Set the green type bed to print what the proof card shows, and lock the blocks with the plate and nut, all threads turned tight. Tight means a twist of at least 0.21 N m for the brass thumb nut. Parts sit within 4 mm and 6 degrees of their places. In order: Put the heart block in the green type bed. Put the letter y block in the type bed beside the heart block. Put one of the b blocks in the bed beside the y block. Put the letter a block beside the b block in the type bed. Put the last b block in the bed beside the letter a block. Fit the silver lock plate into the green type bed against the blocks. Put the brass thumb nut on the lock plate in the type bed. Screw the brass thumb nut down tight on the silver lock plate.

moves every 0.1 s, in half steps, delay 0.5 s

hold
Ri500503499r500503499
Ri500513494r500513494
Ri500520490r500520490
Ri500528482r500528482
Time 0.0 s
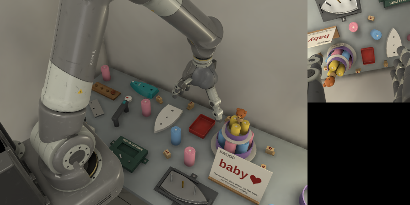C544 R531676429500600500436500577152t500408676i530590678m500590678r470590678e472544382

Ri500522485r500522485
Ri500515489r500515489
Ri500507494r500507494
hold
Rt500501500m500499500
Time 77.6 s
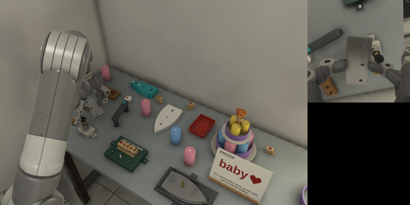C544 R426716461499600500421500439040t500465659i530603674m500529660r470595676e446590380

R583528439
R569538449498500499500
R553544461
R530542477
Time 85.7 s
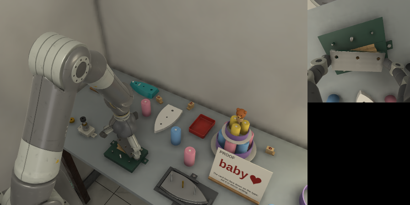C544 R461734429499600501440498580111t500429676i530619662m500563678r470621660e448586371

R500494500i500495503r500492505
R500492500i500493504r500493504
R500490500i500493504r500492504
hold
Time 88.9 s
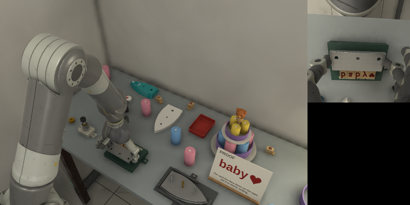C544 R455734421497600501418497557110t500430676i530598675m500563678r470595676e447583366

R499502498
hold
hold
R499498498
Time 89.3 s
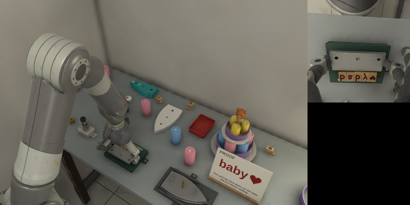C544 R455737421497600501418497557110t500430676i530598675m500563678r470595676e448585368

R499492498
R499480498
R499472498
R499478498
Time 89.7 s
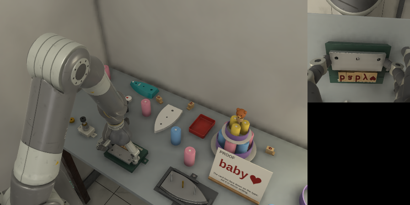C544 R455737421498600501418498557110t500430676i530598675m500563678r470595676e448585368

hold
hold
hold
R501498498512502493500
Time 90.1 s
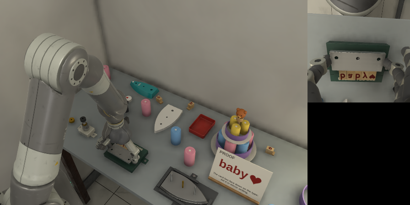C544 R455734421497600501418497557110t500430676i530598675m500563678r470595676e447583366

R499498498523502486500
R497498497515500490500
R498502499
R502506501
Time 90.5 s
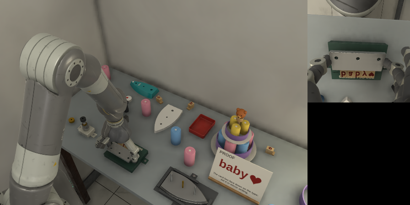C544 R455733421498600502418497557110t500430676i530598675m500563678r470595676e447583365

R500508500
R498508499
R500508500
R501508498
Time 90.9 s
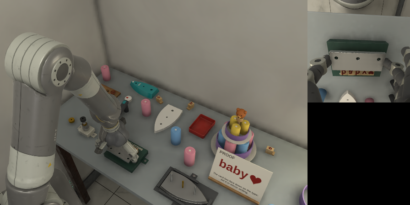C544 R455734421504599511418497557110t500430676i530598675m500563678r470595676e442580363

R501506498
R500506500
R500506500
hold
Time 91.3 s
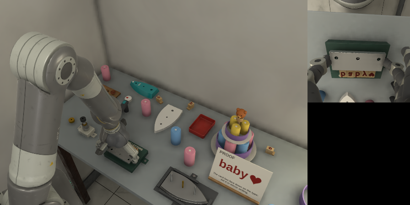C544 R455736421503599511418497557110t500430676i530598675m500563678r470595676e443581365

R501504498502500501500
hold
hold
Rt500520501i500499500m500470498
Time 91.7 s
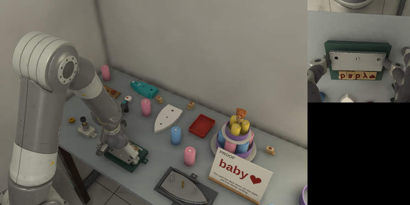C544 R455737421504599510418498557110t500430676i530598675m500563678r470595676e443582366

R501506498t500513501m500481500
Rt500504501m500494501
Rt500499500i500501500m500501500
Rt500498500m500502500
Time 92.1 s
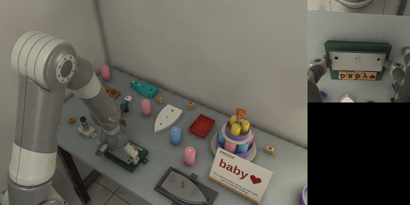C544 R455737421505599511418498557110t500430676i530598675m500563678r470595676e442582367

R498500499t500497500m500502500
Rt500495500m500503500
Rt500496501
Rt500496501
hold
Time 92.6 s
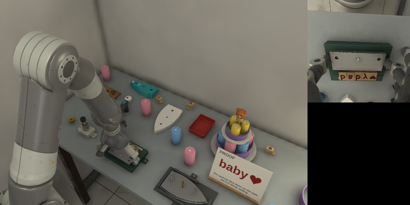C544 R455738421504599511418497557113t500429676i530598675m500566678r470595676e443582367

R500500500
R502498501
R502496501
R500494500
Ri500505497m500503500r500505497
Rt500501499i500514491m500506500r500517491
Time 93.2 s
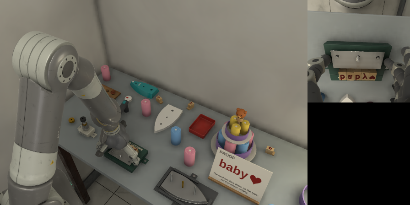C544 R455737421504599511418497557120t500425677i530598675m500568678r470595676e443582367

R500498500i500516490r500520488
Ri500516489r500516490
Ri500514490r500514490
R500492500i500510492r500511492
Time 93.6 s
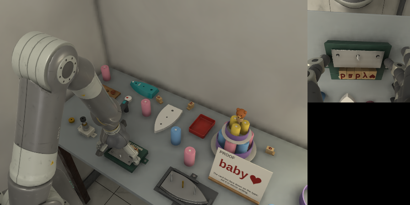C544 R455736421504599511418497557122t500423677i530599675m500569678r470595676e443582366

R500480500
R500466500i500503497r500503497
R498456501500498500500t500503500i500502498m500496500r500502498
R493450508499492502500t500511500m500489500
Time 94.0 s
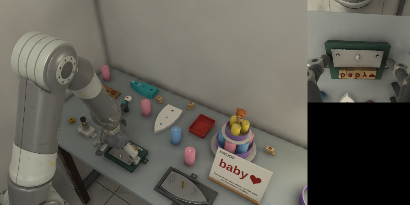C544 R455736421504599511418497557126t500424676i530616664m500574678r470614665e443581365

R485452514499486502500t500512500m500489500
R482464518498482501500m500489500
R479476521498478501500t500506500m500488500
R481484523498478501500t500505500m500488500
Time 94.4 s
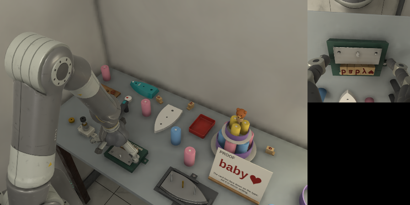C544 R455731421504599512418497557126t500424676i530624658m500574678r470623658e440579359

R481488522498480501500t500506500m500488500
R479492521498478501500t500508500m500488500
R477494520498478501500t500509500m500488500
R477494522498478501500t500509500m500488500
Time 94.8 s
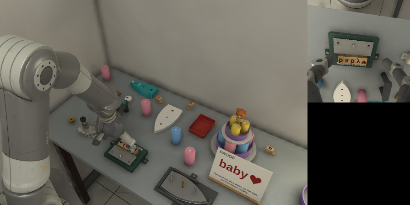C544 R451721425502599511411497545101t500435676i530624657m500559678r470624657e436577355

R474494526499478502500t500509500m500488500
R471494527499480502500t500511500m500488500
R469494528498480501500t500512500m500495500
R464494531498478499500t500512500m500495500
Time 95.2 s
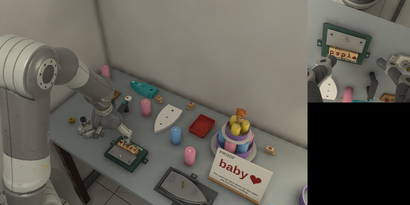C544 R447719429500600509405497531082t500441676i530624657m500547678r470624657e437577357

R463494533498478499500t500512500
R459494534498480501500t500512500
R456494537498480501500t500500499i500499501m500497500r500499501
R453494540498478499500t500503500i500501500m500499500r500501500
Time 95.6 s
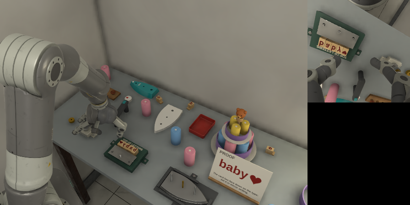C544 R441718434497600508401496515058t500452676i530624657m500533678r470624657e439579360

R451494540500478500500i500499501m500498500r500499500
R451494540499480502500i500498502r500498502
R451496540498482501500t500501500i500499500m500501500r500500499
R451496540498482499500t500503500i500503497r500504496
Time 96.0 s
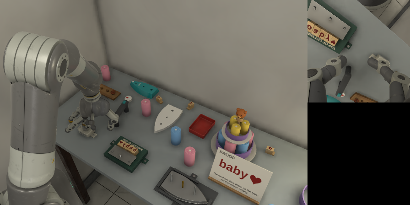C544 R431716443496600505400496497041t500465676i530624657m500529678r470624657e440581366

R451496540500482500500r500504496
R449496539500484500500r500503497
R449498539498484499500
R451504540498484499500i500504496
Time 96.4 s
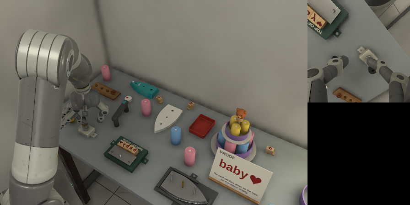C544 R421715450495600503402496483039t500466676i530622659m500528678r470621660e441585374

R451508538500484500500r500503497
R452512536500484500500r500503497
R452518536500484500500r500503497
R456528535500484500500i500503497r500503497
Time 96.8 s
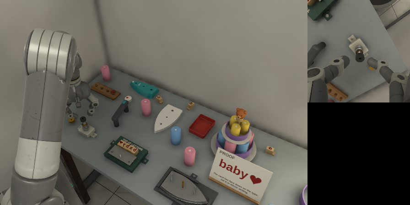C544 R410714459496600501405496470038t500468676i530622659m500529678r470620661e439589383

R461536532500486500500r500506494
R467546526500490500500
R475552520500492500500i500503497
R484550512500494500500
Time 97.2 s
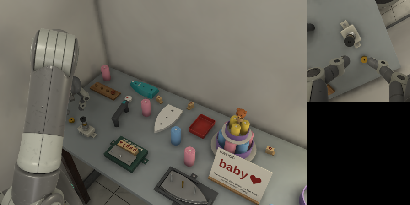C544 R399716467496600499409496459037t500469676i530622659m500529678r470619662e437596394

R492544506
R498536501502498501500
R500526500i500503497
R500512500
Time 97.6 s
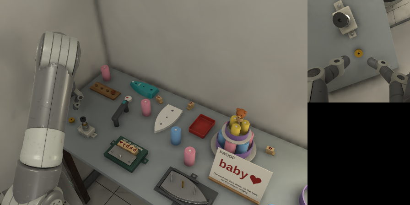C544 R391725474496600498413496450037t500469676i530621660m500529678r470618662e434605404

hold
Ri500503497
hold
R501502498i500503497
